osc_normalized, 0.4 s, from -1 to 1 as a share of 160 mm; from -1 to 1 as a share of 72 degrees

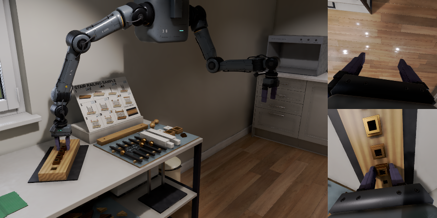R -58 -665 60, 0 0 -100, -58 -81 0, 40. L 550 331 276, 0 0 -100, 0 100 0, 94. Camera 1301 -1176 698, -71 64 -30, 67 74 0

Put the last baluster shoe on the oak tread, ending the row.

[0.064, 0.173, 0.209, -0.001, 0.000, 0.061, 0.15, 0.000, 0.000, 0.000, 0.000, 0.000, 0.000, -1.00]
